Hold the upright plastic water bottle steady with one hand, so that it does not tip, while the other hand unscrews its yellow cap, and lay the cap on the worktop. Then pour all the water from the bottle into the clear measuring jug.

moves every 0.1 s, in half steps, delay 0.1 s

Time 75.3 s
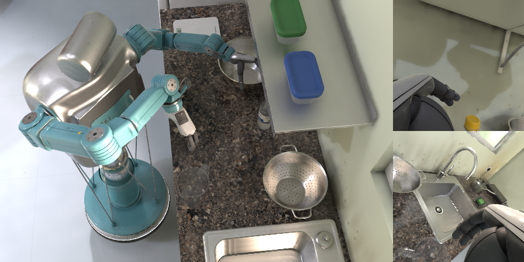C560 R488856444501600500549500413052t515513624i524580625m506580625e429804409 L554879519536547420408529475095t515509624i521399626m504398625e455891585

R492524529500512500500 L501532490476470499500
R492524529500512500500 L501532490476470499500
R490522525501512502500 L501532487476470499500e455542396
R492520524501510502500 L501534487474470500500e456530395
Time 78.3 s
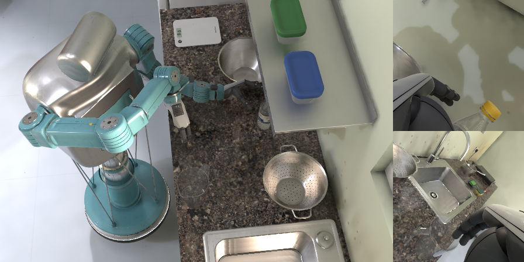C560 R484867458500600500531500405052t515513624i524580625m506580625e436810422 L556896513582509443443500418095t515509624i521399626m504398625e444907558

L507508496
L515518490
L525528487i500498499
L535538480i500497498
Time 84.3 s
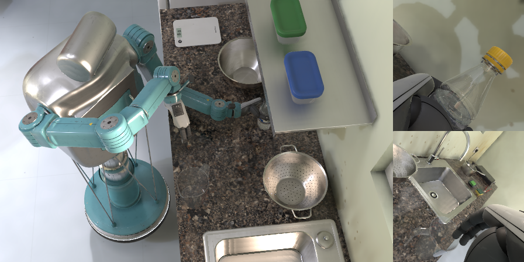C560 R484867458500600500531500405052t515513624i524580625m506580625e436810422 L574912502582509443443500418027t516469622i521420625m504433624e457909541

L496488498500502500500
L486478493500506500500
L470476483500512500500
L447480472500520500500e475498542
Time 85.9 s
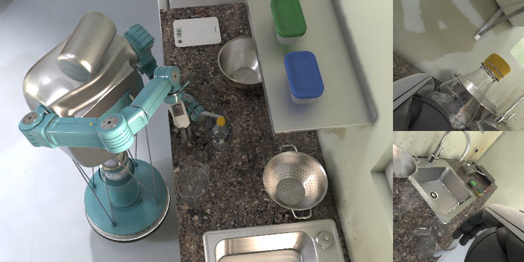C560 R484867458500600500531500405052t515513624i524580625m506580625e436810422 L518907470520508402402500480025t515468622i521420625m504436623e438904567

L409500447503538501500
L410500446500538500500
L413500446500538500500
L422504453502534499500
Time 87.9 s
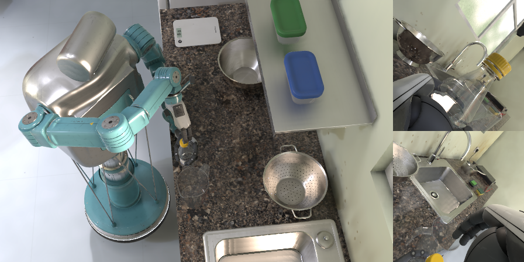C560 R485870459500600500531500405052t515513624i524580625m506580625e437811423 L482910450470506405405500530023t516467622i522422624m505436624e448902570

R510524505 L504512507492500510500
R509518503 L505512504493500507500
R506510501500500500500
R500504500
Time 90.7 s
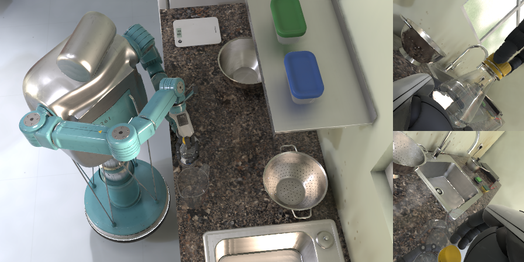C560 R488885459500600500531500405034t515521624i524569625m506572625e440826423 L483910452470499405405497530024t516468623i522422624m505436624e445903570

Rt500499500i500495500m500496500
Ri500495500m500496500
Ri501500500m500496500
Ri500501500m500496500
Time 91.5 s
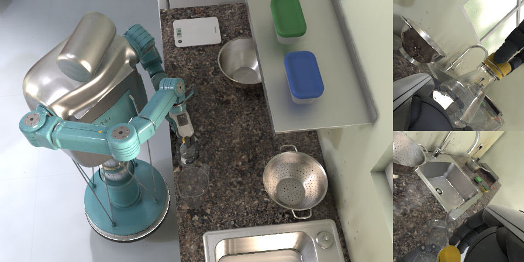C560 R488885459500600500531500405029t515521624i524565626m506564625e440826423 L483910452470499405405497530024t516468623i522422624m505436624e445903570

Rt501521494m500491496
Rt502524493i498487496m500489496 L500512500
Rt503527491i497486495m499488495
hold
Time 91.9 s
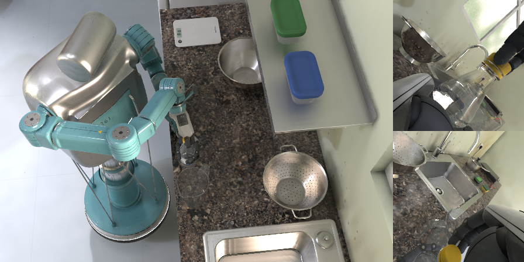C560 R487885459500600500531500405023t515525624i524563625m506563624e440826423 L483910452470499405405497530024t516468623i522422624m505436624e445903569

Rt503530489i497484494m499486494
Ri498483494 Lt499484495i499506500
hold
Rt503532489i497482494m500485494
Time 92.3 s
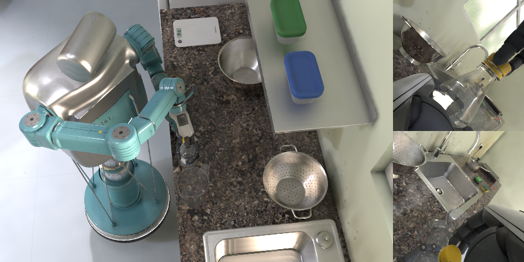C560 R487885459500600500531500405023t515525624i524563625m505563624e440826423 L483910452470499405405497530024t516468623i522422624m505436624e445903569

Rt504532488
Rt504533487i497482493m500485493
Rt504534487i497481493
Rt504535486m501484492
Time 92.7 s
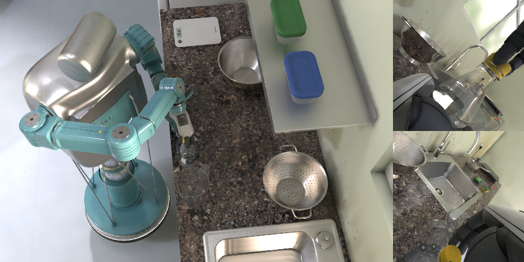C560 R488885459500600500531500405022t515525624i524562625m505562625e440826423 L483910452470499405405497530024t516468622i522422624m505436624e445903569

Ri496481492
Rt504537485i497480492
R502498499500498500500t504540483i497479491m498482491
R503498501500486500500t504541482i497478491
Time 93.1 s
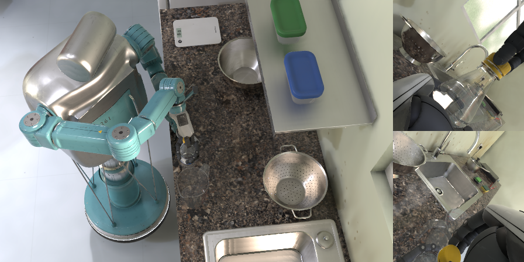C560 R487885459500600500531500405023t516524624i523562625m507562625e440826423 L483910452470499405405497530024t516468622i522422624m505436624e445903570

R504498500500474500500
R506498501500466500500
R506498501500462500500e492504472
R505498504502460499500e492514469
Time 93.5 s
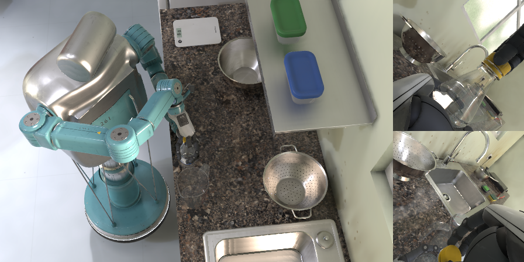C560 R488885459500600499545499411021t517525624i525562625m503561624e439824421 L484910452470499404405497530024t516468622i522422624m505436624e445903569

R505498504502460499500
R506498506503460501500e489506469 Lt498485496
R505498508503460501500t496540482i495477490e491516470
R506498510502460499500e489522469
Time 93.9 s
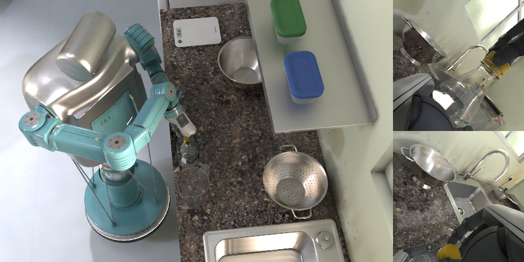C560 R488885460500600499568500427020t524526624i525562626m503559624e438826414 L484910452471499404404497529024t516468622i522422624m505436624e445902569

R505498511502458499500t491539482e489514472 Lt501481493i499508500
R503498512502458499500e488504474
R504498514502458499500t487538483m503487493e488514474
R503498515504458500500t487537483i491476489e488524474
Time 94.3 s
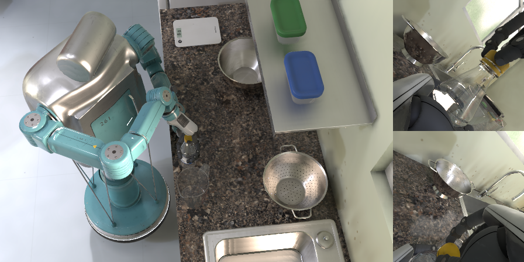C560 R489885460500600499585500447017t527528623i529563626m502557623e435829409 L484910453472499404404497528023t518466622i522421624m505436624e445902570

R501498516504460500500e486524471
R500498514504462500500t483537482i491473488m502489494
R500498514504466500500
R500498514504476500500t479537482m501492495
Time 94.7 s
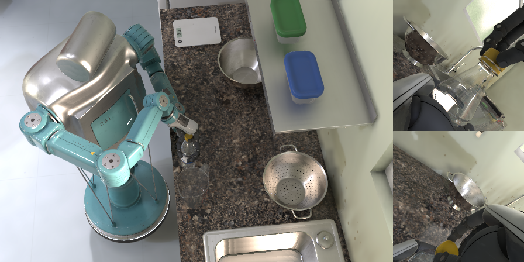C560 R489885461500600498595499469017t531529623i525566626m504555623e433832403 L484910453472499404404497528022t519466622i521421624m505436624e444902570

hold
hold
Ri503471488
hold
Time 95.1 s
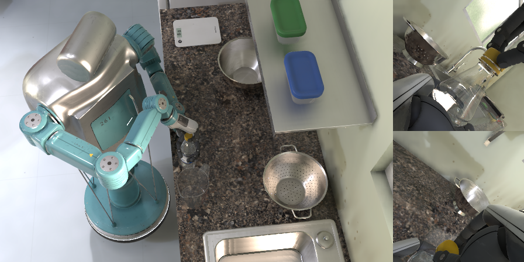C560 R489885461500600497597499477015t532530622i516565625m504554622e432832402 L484910453472499404404497528022t519466622i521421624m505436624e444902570

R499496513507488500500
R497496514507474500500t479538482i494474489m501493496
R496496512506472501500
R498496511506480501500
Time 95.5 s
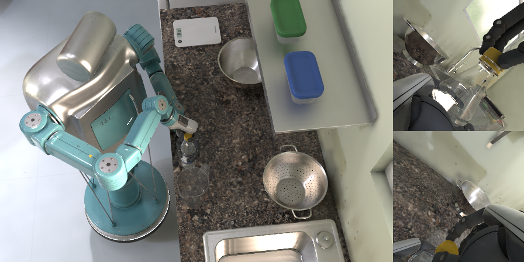C560 R488885461500600498599499483016t532529623i529565626m504554622e431832400 L484910453473499404404497527022t519466622i521421624m505436624e443902570

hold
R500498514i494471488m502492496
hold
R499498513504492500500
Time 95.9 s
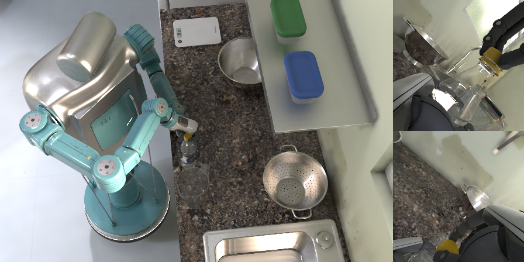C560 R488885461500600498599500489016t533530623i526567626m504554622e430832399 L484910453473499404404497527022t519466622i521421624m505436624e443902570

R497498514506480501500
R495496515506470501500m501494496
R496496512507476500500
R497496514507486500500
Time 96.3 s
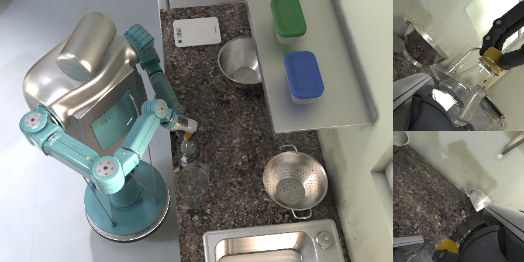C560 R488885461500600497600500498015t535530622i525567626m505553622e429832398 L484910453473499404404497527022t519466622i521421624m505436624e443902570

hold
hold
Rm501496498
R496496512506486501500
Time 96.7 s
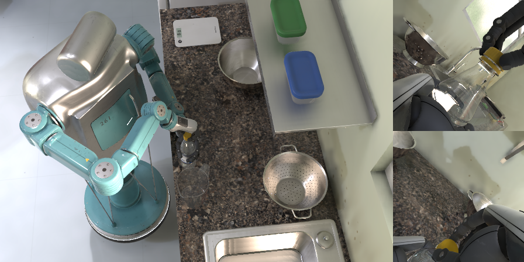C560 R488885461501600497600499501014t535531622i525567626m505553622e429833397 L484910453473499404404497527022t519466622i521421624m505436624e443903570

R494496513506474501500
R494496513507472503500
R496496512507480503500
hold
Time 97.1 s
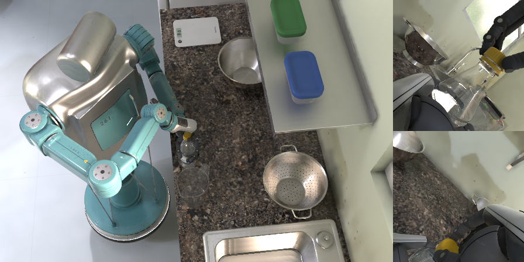C560 R488885461501600498599499511014t533531622i525568626m505553622e427833395 L484910453473499404404497527022t519466622i521422624m505436624e443903570

hold
hold
R494496513504480502500
R494496513504470502500
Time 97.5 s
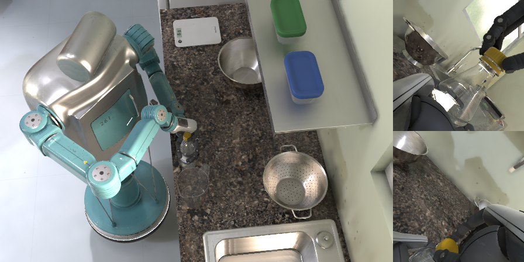C560 R488885461501600498599499513014t533531622i525568626m505552622e427833394 L484910453473499404404497527022t519466622i521422624m505436624e443903570

R493496512506476501500
R495496510506486501500
R496496512i495469487m501499499
hold
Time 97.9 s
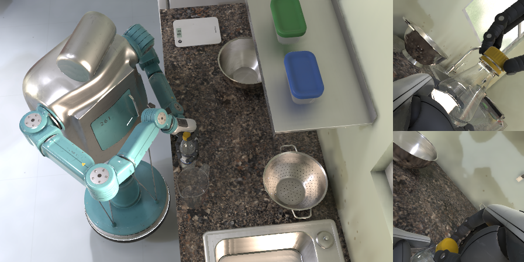C560 R487885461502600498597499525014t532531623i524568626m505551621e425833392 L483910453473499404404498527022t519466622i521422625m505437624e442903569

hold
R495496510505480504500t479537481i489475490
R492496510505470504500i487478492
R494496509504474502500i487476491
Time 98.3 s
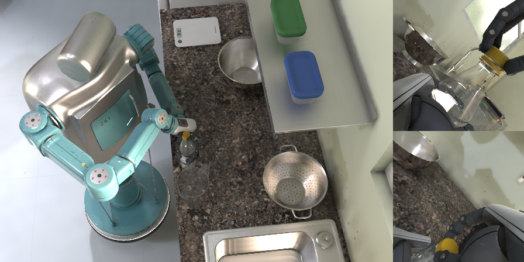C560 R487885461501600498596499529013t532530623i534566626m505551621e425833392 L483910453473499404404498527022t519467622i521422625m505437624e442903569

Rt481535482i489470489
Rt495532484i490461485m500494499
Rt514520491i496470489m499486493
Ri499479491m498481490
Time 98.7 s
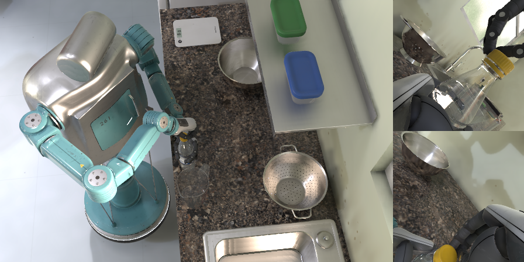C560 R487884462501600499592499539000t505552614i520555624m507557624e424833391 L482910452471499404404498529023t516468622i522424625m505437623e442903569

Rt513516492i498484493m498478489
Rt511518490i498483492m498478488
Rt511519490i497482492m497477488
R495498503t510517491i497483492m497479488
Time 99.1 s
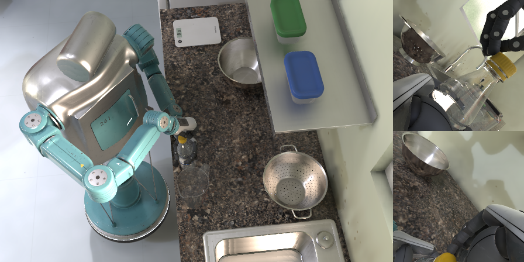C560 R487884462501600500592499539000t509552616i521549623m507556626e424833391 L482910451471499404404499529023t515468622i522425625m505437623e442903568

R500490507t508502500i500498498m498491494
R504480507t505476507i502520503m500511499
R504472502t503461507i502532503m499519500
R501470497t503462506i501529502m499520500
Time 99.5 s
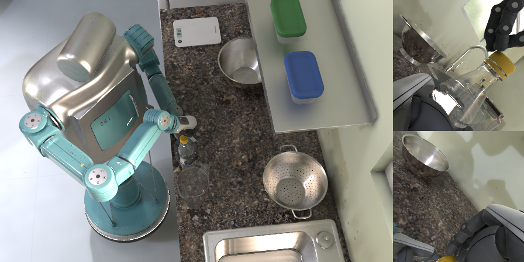C560 R487882463501600500592500539000t511550618i523550623m507558625e425832392 L483910451472499404404498528022t517468622i521424625m505437623e443903568

R495476484t502478502i500517500m499516501 Lt499482495i499508500
R493484478500506500500m500507499
R496492483500522500500m500503500
R500498496501542502500
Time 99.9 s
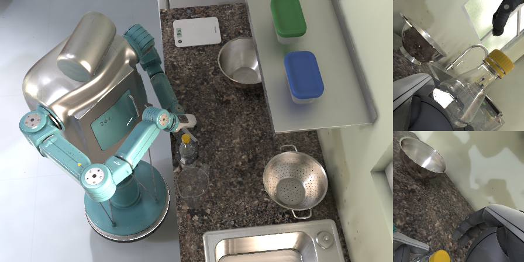C560 R487877460500600500593500538051t515513624i524580626m507580626e423829390 L483910452470499405405497530023t518468622i521423625m505437623e445903569

R501500502499566503500 Lt498482494
R501500502498584501500
R501500502499590498500
R500500500499592498500
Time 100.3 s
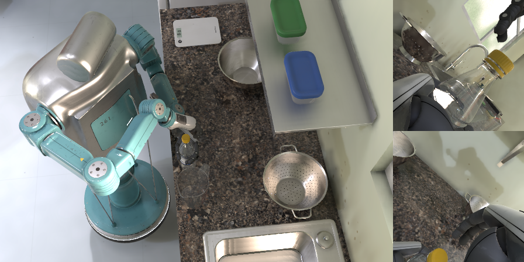C560 R486877460499600500600501495053t515513624i524580626m507580626e427826396 L483910452470499405405497530023t517467622i521423625m505437623e445903569

R500500500500592500500
R501502502498590501500 Lt497483495i500508500
R501502502498590501500e533486581
R500500500498586501500
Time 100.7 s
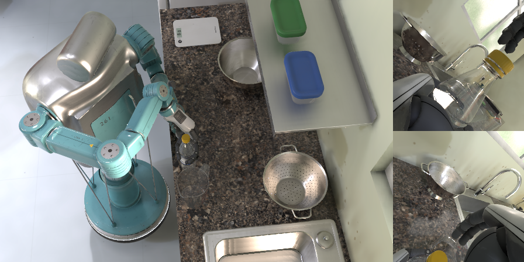C560 R486877460500600501576500435053t515513624i524580626m507580626e435824410 L483910452470499405405497530023t517467622i521423625m505437624e445903569

R500500500498570501500e516478561
R500502500500548500500
R503500501499524498500
R501500502
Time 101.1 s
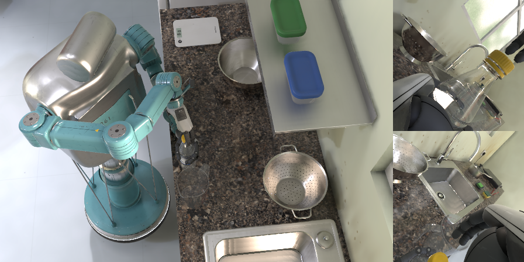C560 R486877460500600500534500406053t515513624i524580626m507580626e439820423 L483910452470499405405496530023t517468622i521422625m505437624e445903569

R500500500 Lt497482494i500509499
hold
hold
hold
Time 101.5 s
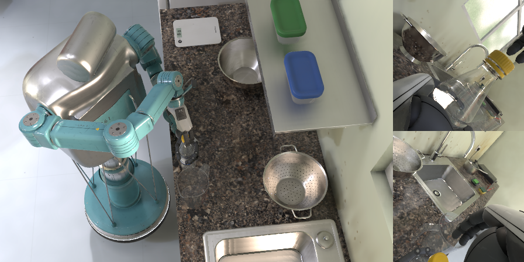C560 R486876460500600500531500405053t515513624i524580626m507580626e440821424 L483910452470499405405496530022t516467622i521424625m505437624e445903569

hold
R503502501
hold
hold
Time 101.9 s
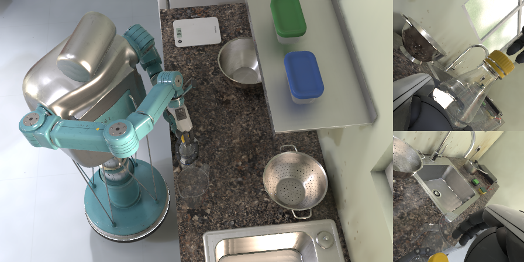C560 R486877460500600500531500405053t515513624i524580626m507580626e440821424 L483910452470499405405496530022t516467622i522424624m505437624e445903569

hold
R500508500 L504512502
R500516500 L504512500t496482494i500506500
R503528501
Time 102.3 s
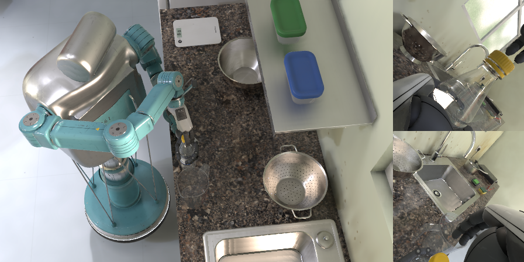C560 R487877460500600500531500405053t515513624i524580626m507580626e440821424 L483910452470499405405496530022t516467622i522424624m505437624e445903569

R503534501 L504514500
R503530501 L506514501
R501520502
R500512500
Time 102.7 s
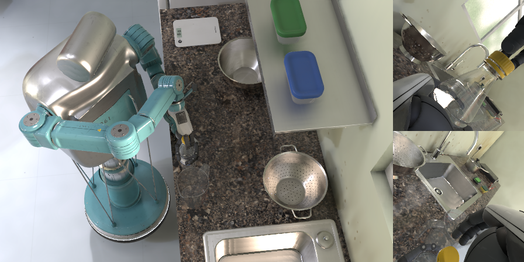C560 R487883460500600500531500405053t515513624i524580626m507580626e440824424 L483910451470499405405496530022t516467622i522423625m505437624e445903569

hold
R502500499
hold
R503500501
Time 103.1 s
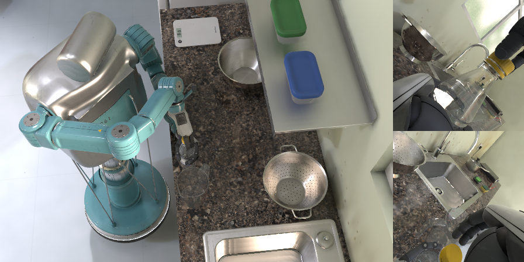C560 R487885460500600500531500405053t515513624i524580626m507580626e440825424 L483910451470499405405496530022t516467622i522423625m505437624e446903569

Rt500506500i500494500m500494500
hold
Ri500494500m500494500
Rt500504500i500493500m500494500
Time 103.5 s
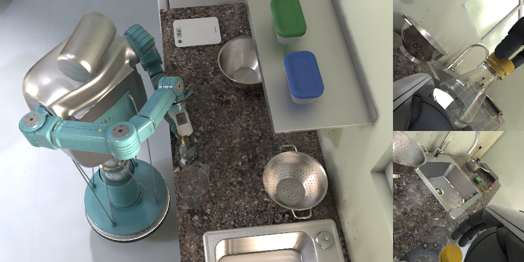C560 R487885460500600500531500405045t515517624i524576626m507576626e440825424 L483910451470499405405496530022t516467622i522423625m505437624e446903569

Rt500504500i500493500m500494500 Lt495483494
Rt500504500i500493500m500494500
Rt500504500i499493500m500494500
Rt500504500i499493500m500494500
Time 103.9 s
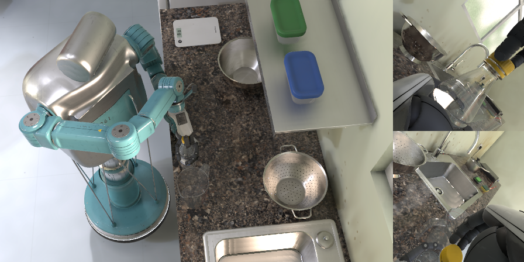C560 R487885460500600500531500405033t515521624i524568626m507569626e440825424 L483910451470499405405496530022t516467622i522423625m505437624e446903569

Rt500505500i500493500m500499500
Rt500501500i500497499m500498499
Rt501516496i499491497m499492497
Rt503530489i497484493m499484493
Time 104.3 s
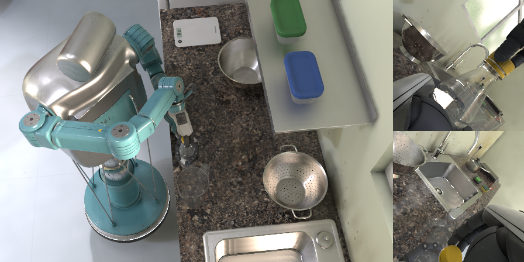C560 R487885460500600500531500405027t515523625i524563627m507566626e440825424 L483910451470499405405496530022t516467622i522423625m505437624e445903569

Rt503530489i497484494
Rt503530489i497483494m500484493
Rt503530489i497482494
Rt504531488
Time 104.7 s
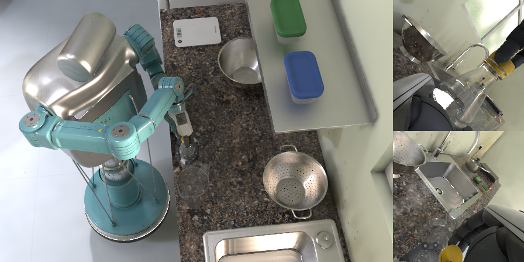C560 R487885460500600500531500405023t515526624i524562626m506564625e440825424 L483910451470499405405496530022t516467622i522423625m505437624e445903569

Rt504532488i496482493m498483493
Rt504534486i496481492m498482492
Rt504535486i496480492
R502500499501498502500t505539483i496478491m499480491
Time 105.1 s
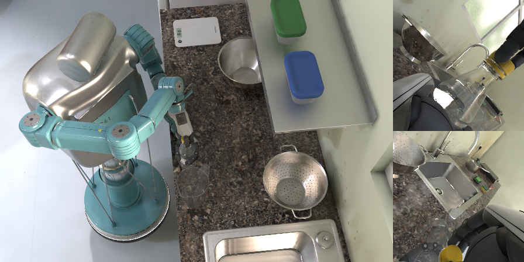C560 R487885460501600500531499405022t515526624i524562626m506564625e440825424 L483910451470499405405496530022t516467622i522423625m505437624e445903569

R503500501501486502500t505541481i495478490m499479490
R505500504500474500500
R505500504500466500500i496477490e492504477
R503498505501464502500e493512471
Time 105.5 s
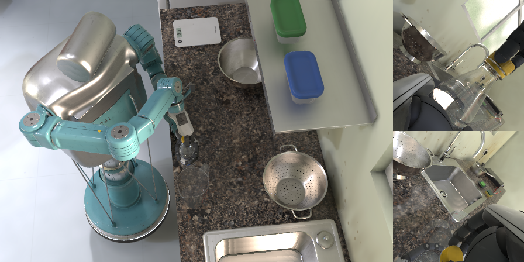C560 R487885460500600499540499408022t515526624i522562626m502563625e440824423 L483910451470499405405496530022t516467622i522423625m505437624e445903569

R504498507501462502500
R506498506502462499500e491504470
R505498508502460499500t500539482e492510472
R504498509502460499500e492516472 Lt494483495i500507500
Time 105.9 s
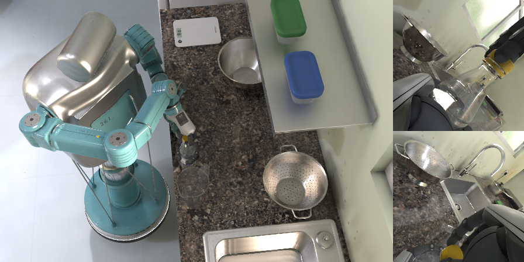C560 R488885461500600499563499422019t521528624i526561625m502562625e438826417 L483910451471499404404496529022t516467622i522423625m505437624e445903569

R504498509503460501500t495539482e489516469
R503498512503460501500 Lt502482494i499507500e481506486
R503498512503462501500e489514472
R502498511503466501500t491537482m504481490e490524473
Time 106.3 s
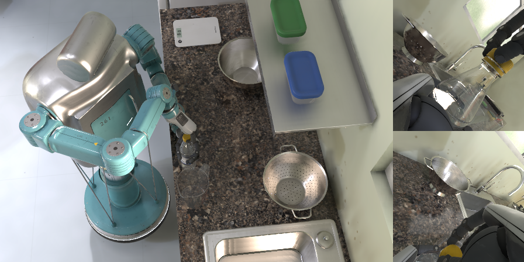C560 R488885462500600499582499442016t524529624i526560625m501561624e436828411 L484910452471499404404496529023t516468622i522423625m505437623e444903569

R501498509503476501500e493522481
Rt489535483m504479489e497504495
Rt487535482m502480490 Le492502488
Rm503479489
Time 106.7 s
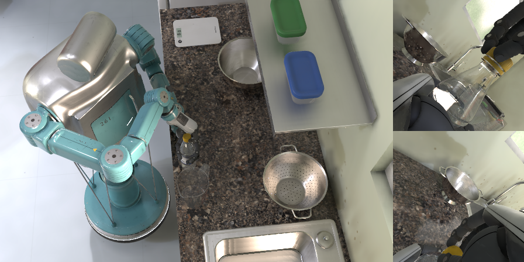C560 R488885463500600499589499455015t525531623i526559625m502562625e435831408 L484911452472500404404497528022t519467621i522422625m505437623e443903569

Rt488534482m505477487
R499496503503490501500t489533483i496486493
R496496500500480500500t495529486i498493497m497476489
R494498494498472501500t508521489i498493498m497486494
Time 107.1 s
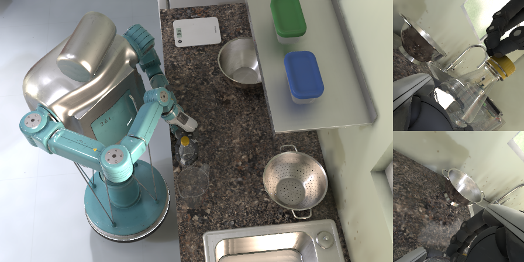C560 R488885464500600500591500458000t511546617i522544619m508555621e435831408 L483911450471500404404497529022t517467621i522423625m505437623e444903568

R497500492498470501500i498493498m496484493
R497502492500478500500t504489507i503510506m499499502
Rt504490507i503508506m499498502
R498504494499498503500t503492506i502506504m498501501
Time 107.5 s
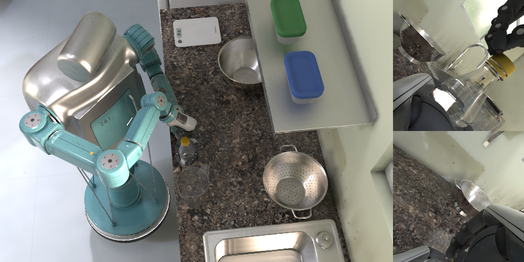C560 R487884464501600500597499477000t512548618i522544621m508556624e432831403 L483911450470500405405497530022t517467621i522423625m505437623e445903568

Rt502496504
Lt502482495
R500502493t501502499i499498499m500496498
R501492497t501495500i500505501m500502500
